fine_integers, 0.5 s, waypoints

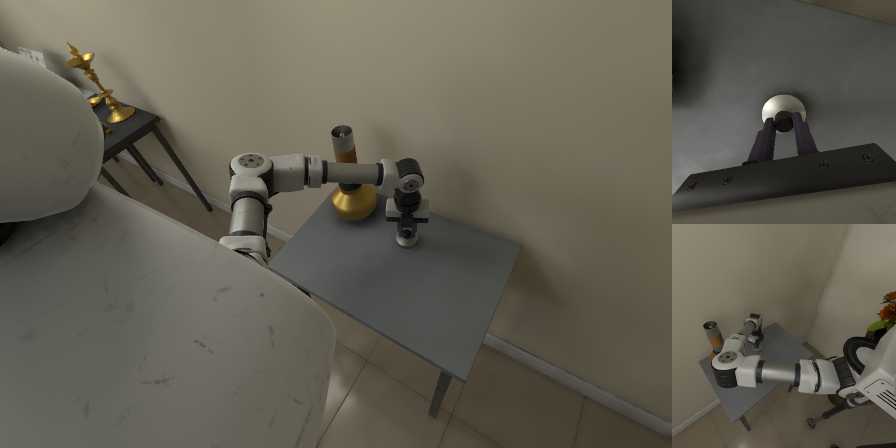R 740 -29 40, 0 0 -100, 34 -94 0, 25. Base. Camera 192 -253 807, 49 43 -76, 50 -85 -16
74002,-2928,4024,-30894,-5492,-15,2488,0,0,0

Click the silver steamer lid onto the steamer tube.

74044,-2843,8877,-30895,-5491,-16,48,3,0,0
